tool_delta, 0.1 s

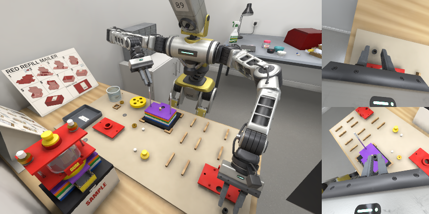R -73 357 648, 35 69 -64, -88 0 -48, 13. L 188 524 172, -30 82 -49, -86 0 52, 32. Base. Camera 1398, -2 62 78, 100 3 0

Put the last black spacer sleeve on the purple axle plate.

R481500517501496501495 L500500502500500500500 B500500500
